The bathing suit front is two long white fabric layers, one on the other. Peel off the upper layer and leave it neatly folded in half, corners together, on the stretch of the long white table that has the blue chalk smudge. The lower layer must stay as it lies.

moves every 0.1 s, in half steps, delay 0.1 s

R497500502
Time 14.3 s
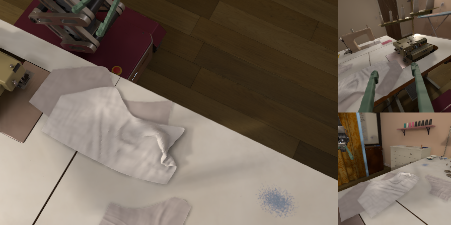C569 R442788430435543437432503573096e465674482

R502500496
R508502487503498498500
R520504469507494496500
R533508452510492493500
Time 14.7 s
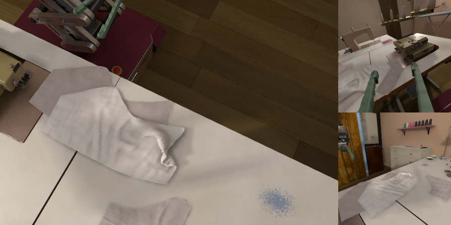C569 R444788428436545437431503572096e465674482

R546512436513488491500
R555514424515486490500
R559514419517486489500
R561514418518484488500
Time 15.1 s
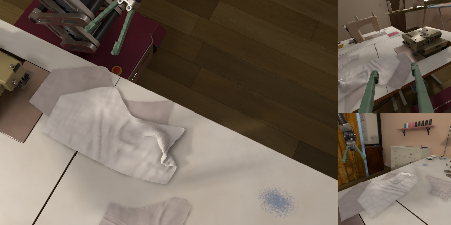C569 R454791413444555438426500567096e462674478

R562514417518484488500
R561514418517484489500
R562516420517484489500
R562514420515484487500e498546436
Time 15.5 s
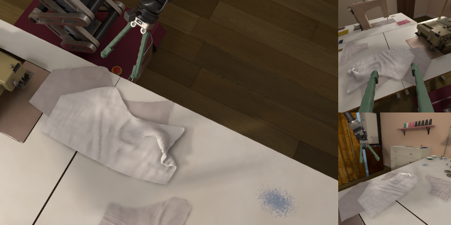C569 R468794395455567441419497558096e459676470

R561514418517484486500
R559516419517484486500
R562516420517484489500
R560514421517484489500
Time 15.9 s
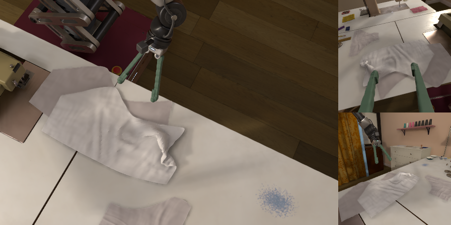C569 R482798377467578447413497549096e456683459

R560514421517484486500
R560516421517484486500
R557516428515486487500
R550514438512488489500
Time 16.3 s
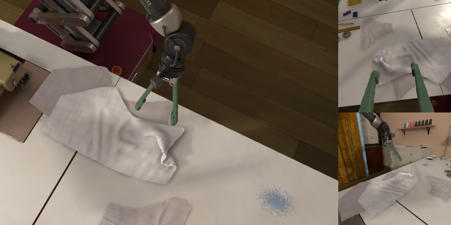C569 R496801359479587455408498539096e454696445

R535508452509490492500
R522506471506492494500
R509504489502496496500
hold
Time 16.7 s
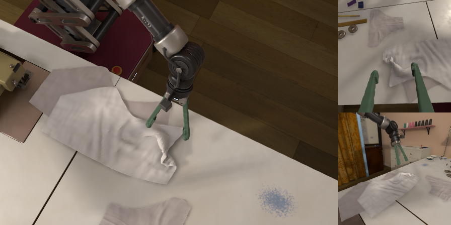C569 R504803349486591460406499533096e455710437

hold
hold
R497498502500500500500
hold
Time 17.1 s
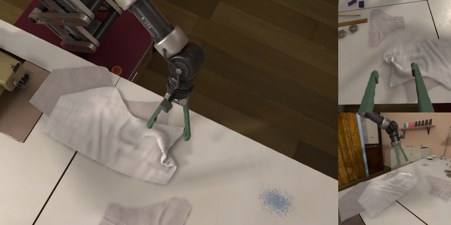C569 R504803349486591460406500533096e455711437

R498498501500500500490
R497502495496500501500
R493510486489500502463
R489522469483502507500
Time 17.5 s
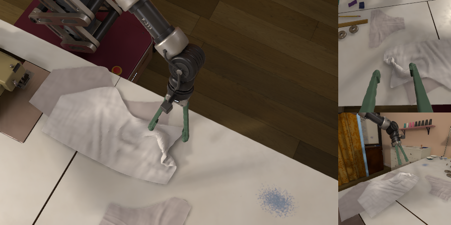C569 R504804348485590458406500533081e455712437

R488532457478504507466
R489542455478504507500
R487544456480504506489
R489544466486502504500
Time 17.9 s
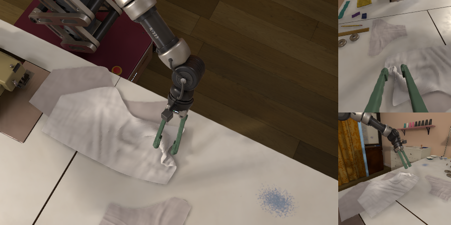C569 R502812338479582447407500536034e461719436

R491538480492500503500
R493526490
R495514496
hold
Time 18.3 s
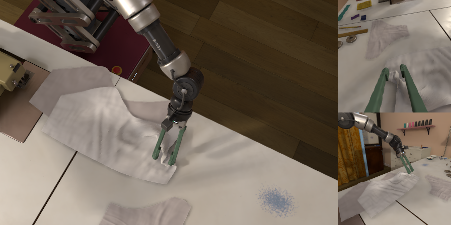C569 R501819333477579443407499536034e464729435

hold
hold
hold
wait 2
R494496506
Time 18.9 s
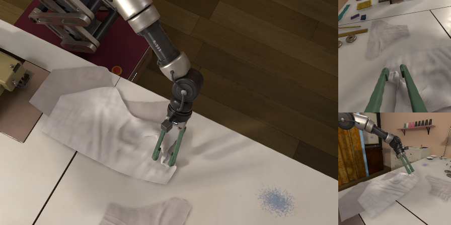C569 R501820333477579443407500536034e464730435

hold
hold
hold
R496502505
R495510503
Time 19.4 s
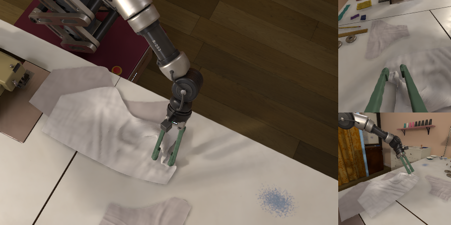C569 R501820333477579443407500536034e464730435

R494520502
R493526500
R493522500
R494514502
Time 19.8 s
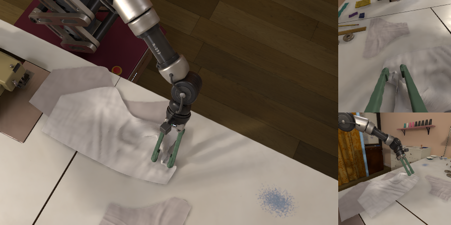C569 R500824332477579443407499536034e464734434

hold
hold
R496496505499500498466
hold
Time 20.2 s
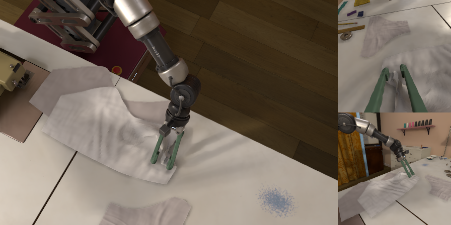C569 R500826332477579443407499536034e464736434

hold
hold
R497496507
R500488507
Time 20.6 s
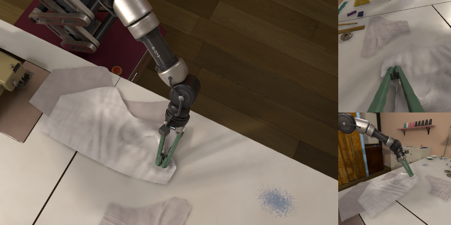C569 R500826331478579443407500536000e464736434

R504480509
R511474512
R515474512
R508482509
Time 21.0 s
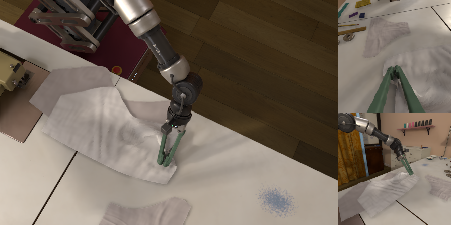C569 R502823332478579443407500536000e465734434

hold
hold
hold
hold
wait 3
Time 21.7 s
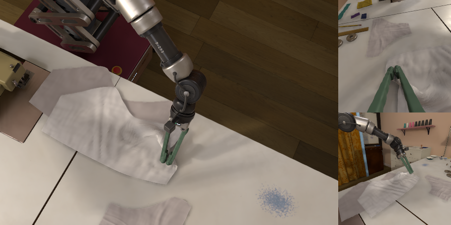C569 R503821333478579443407500536000e466734435

hold
hold
hold
hold
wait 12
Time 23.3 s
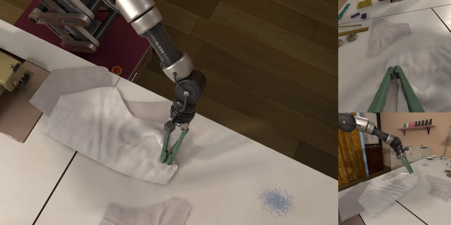C569 R503821333478579443407500536000e466734435

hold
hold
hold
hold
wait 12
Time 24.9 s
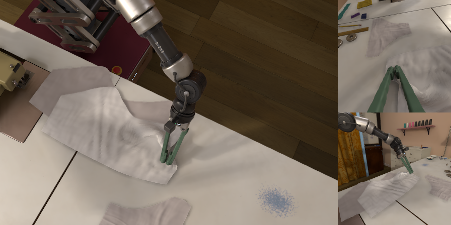C569 R503821333478579443407500536000e466734435

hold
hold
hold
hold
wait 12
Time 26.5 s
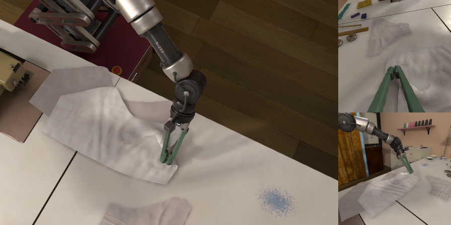C569 R503821333478579443407500536000e466734435

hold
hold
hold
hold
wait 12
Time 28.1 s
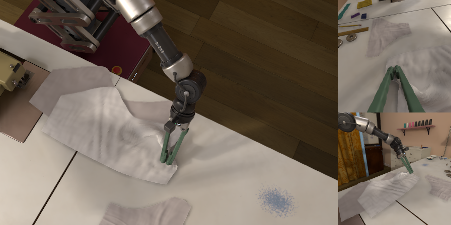C569 R503821333478579443407500536000e466734435

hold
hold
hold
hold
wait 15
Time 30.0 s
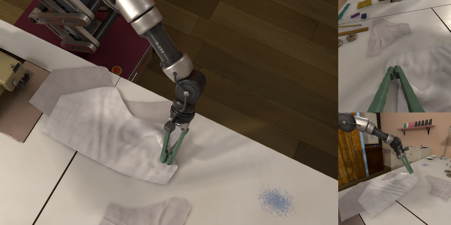C569 R503821333478579443407500536000e466734435

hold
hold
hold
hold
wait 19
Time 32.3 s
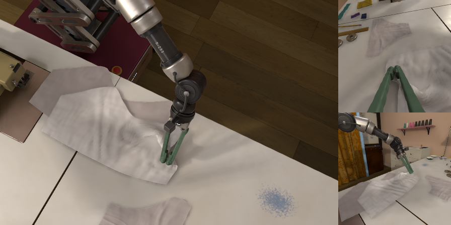C569 R503821333478579443407500536000e466734435

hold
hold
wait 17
R501490509
R508484512499498498500
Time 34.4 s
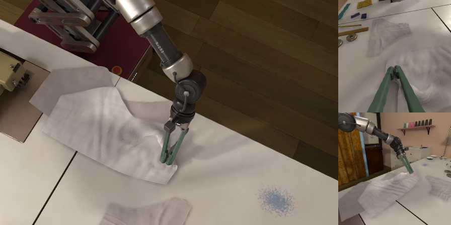C569 R503821333478579443407500537000e466734435

R520472515497496495500
R529464519497496492500e515522504
R541462521497494488500
R548466521496492483500
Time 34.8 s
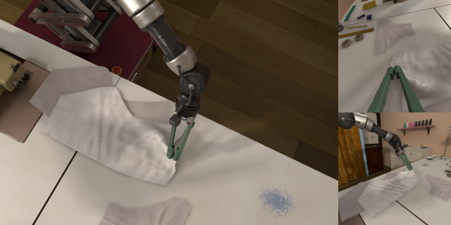C569 R509816335483579441406505534000e466729436

R558476521495490482500
R567488520494490477500
R568506512495488475500
R565516504494486473500
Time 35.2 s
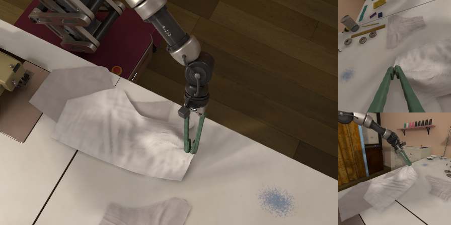C569 R523812339499578438406520527000e466722438

R563528496492486474500
R559532487492488474500
R550534481492488474500
R540530478493488476500
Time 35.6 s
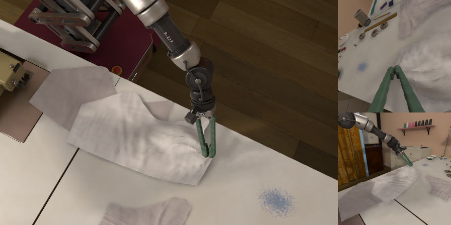C569 R537819336519574436409538518000e468728438

R531524482495490479500
R522518486496492483500
R512512492495494489500
R504506499496496493520
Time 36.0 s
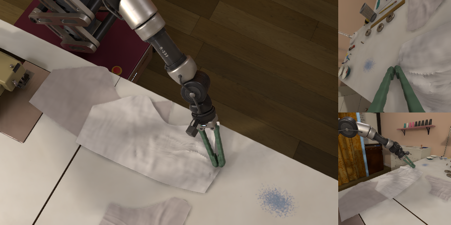C569 R544825330532569435414550511000e467740435

R500498507497498495500
R495496511
hold
R496494512
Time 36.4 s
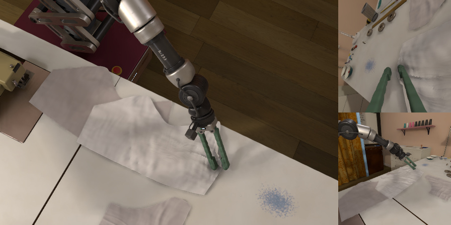C569 R545826329535567435415553509020e467744434

R496486512
R496478512500500500507
R493464514
R482454517502500503510
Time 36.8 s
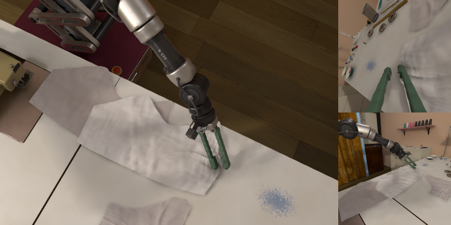C569 R545823329535568435415552510025e466743434

R462450523504502509500
R439458531507504514500
R420468539511506517500
R405478545513506520500
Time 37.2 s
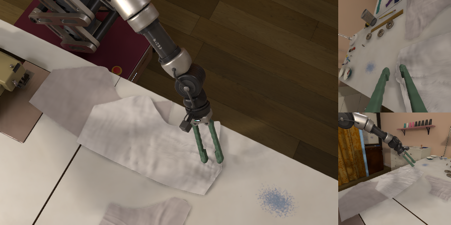C569 R536814333528573437412545514030e462729434

R399484546516506523500e471472496
R398484545516508523500e468482492
R398484545517508522500e471486493
R396484546517508522500
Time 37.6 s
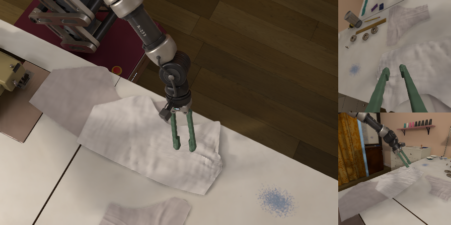C569 R514811342512582444407529523030e453713435

R396484546518508524500
R396484543517506525500
R404486540514506522500
R418488536512506518500
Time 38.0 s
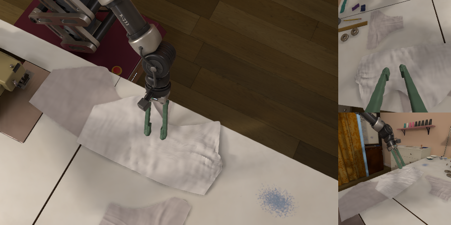C569 R492808351496589454405510529030e444702437

R440490526512506514500
R462494516508504509500
R481496508
hold
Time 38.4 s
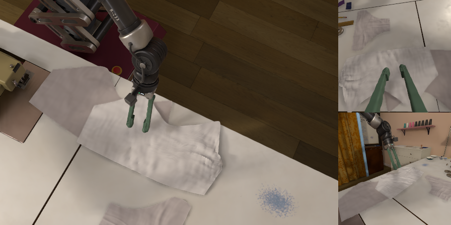C569 R481807355487591460405501533030e440698439

hold
hold
R488502503
R474506508
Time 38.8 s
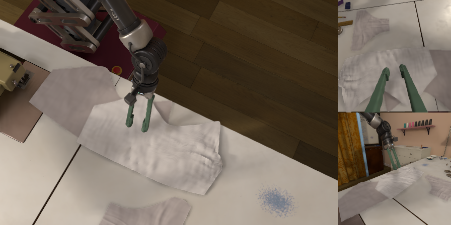C569 R481807355486591460406500533030e440698439

R456512513500502500500
R437518518500504500500
R422524524501504502500e484508491
R410526527499506503500e480506492
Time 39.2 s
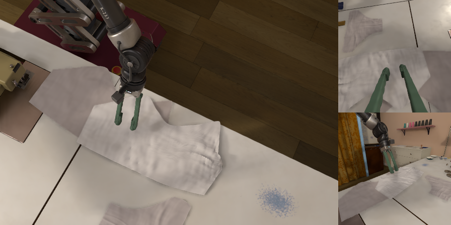C569 R471810358486591461406500535030e436695440

R408530528500506500500e484506491
R412532527500504500500e489510491
R424534522501504502500e498518487
R436540519e505528482
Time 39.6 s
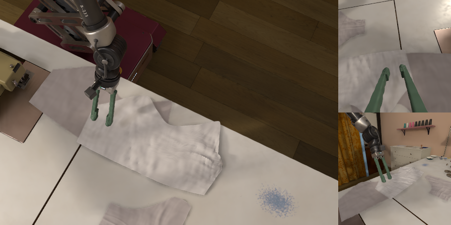C569 R452817364483591461407499538030e429691441

R458538513e513532479
R472536509e518536476
R484524506e520532479
R491516504e518528483
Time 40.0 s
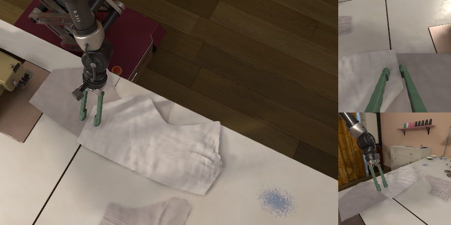C569 R443825366483591462408499539030e429693439

Re514526486
hold
R497498502
hold
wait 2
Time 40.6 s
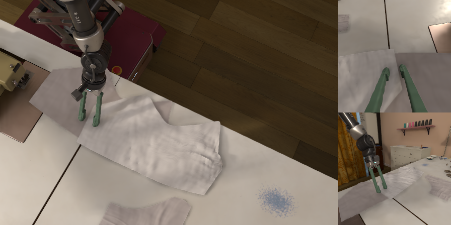C569 R443827366483591462408499539030e430694439

R498500501
hold
hold
R497500502
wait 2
R498500501
R500506500
R500510500
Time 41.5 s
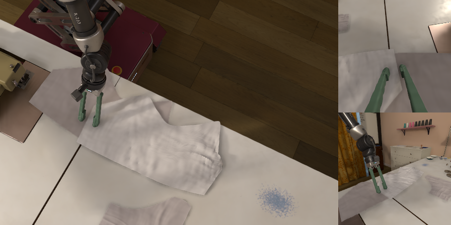C569 R443827366483591462408499539030e430695438

R500510500
R500508500
R498500504
R498498504500500500500
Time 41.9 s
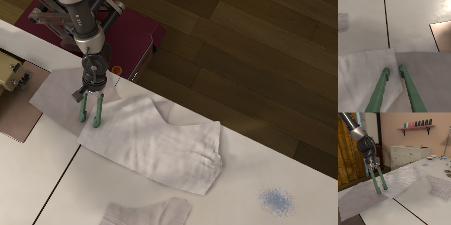C569 R443829366483591462408499539030e431696438

hold
hold
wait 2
R503500498
R508500494500500500490
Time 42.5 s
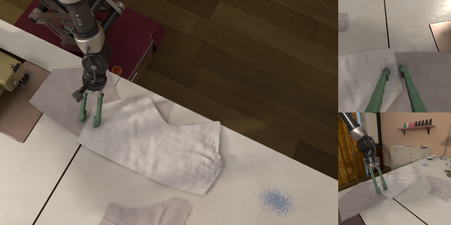C569 R443828366483591462408499539030e431695438

R509500496
R507500500499500503480
R506498498
R504496499
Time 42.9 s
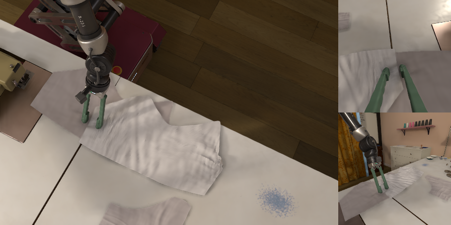C569 R445828365482591462408498539030e432696437

R500496500
R500496500500500500490
hold
hold
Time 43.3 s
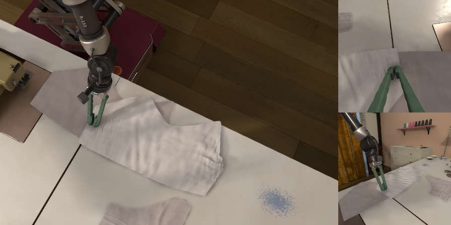C569 R446828365481591462408497539000e432697437

hold
R497498502
R498490501
R500480500
R506474498
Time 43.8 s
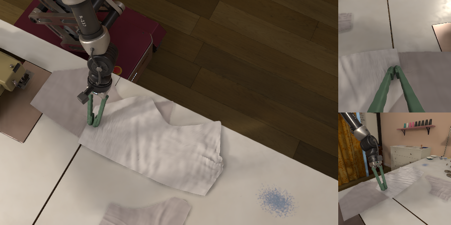C569 R446827365481591462408497539000e432696438

R509474496
R506484498
hold
hold
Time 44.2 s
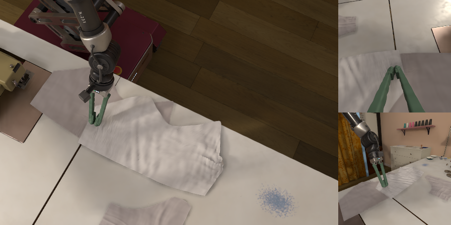C569 R448823364481591462408497539000e430694439

R496502501500500500510
R492504503500500500515
R489506505
R487508506499500498511
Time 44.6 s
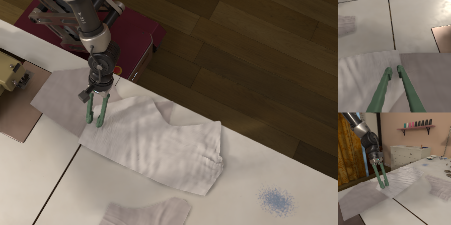C569 R447823364481591462408497539015e430694439

R487510506
R487510506499500498504
R491508504
R492504503
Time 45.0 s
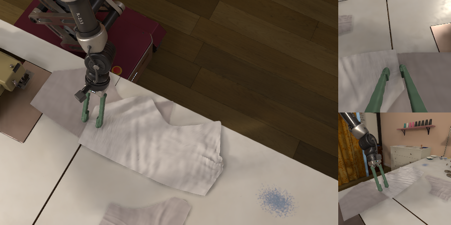C569 R445826365482591462408499539030e430695438

hold
R497500502
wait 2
R497502502
R497506502
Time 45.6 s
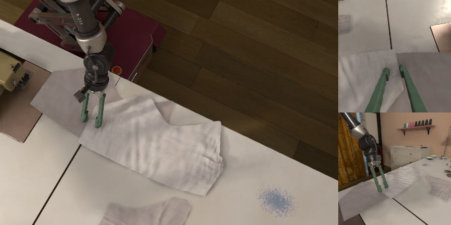C569 R445826365482591462408499539030e431695438

R497510502
R497510502
R497510502
R497510502
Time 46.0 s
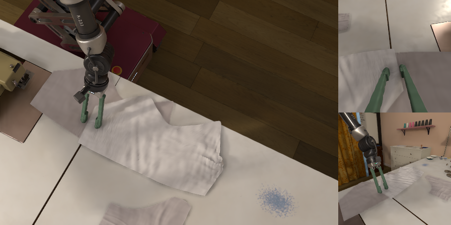C569 R444828365482591462408499539030e431696438

R498500504
hold
hold
hold
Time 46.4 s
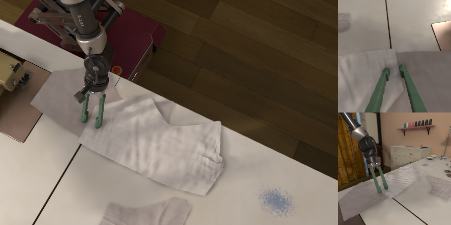C569 R445828365483591462408499539030e432696438

hold
hold
R502500499
R505500497500500500490
hold
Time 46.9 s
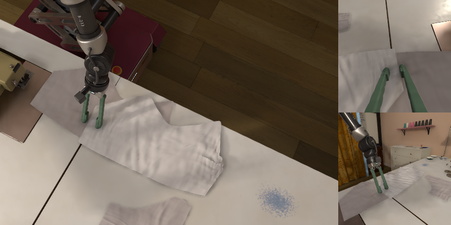C569 R445828365482591462408499539029e432696438

hold
hold
hold
R502500499
R506500498500500500490
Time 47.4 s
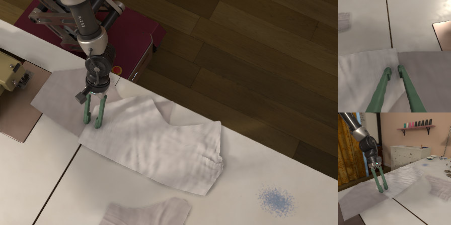C569 R445828365482591462408499539020e432697437

hold
hold
hold
hold
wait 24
